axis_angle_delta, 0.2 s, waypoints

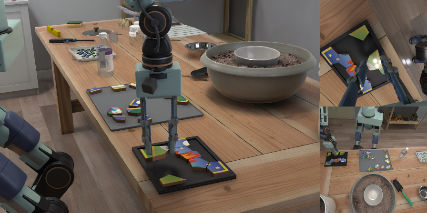R 448 -269 62, 0 0 -100, -100 4 0, 38. Base. Camera 359 -1178 510, 9 93 -37, 99 -11 -3

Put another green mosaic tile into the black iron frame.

position: 0.0 -3.1 -0.8; rotation: -0.01 -0.03 1.00 10.9; gripper: 3.0
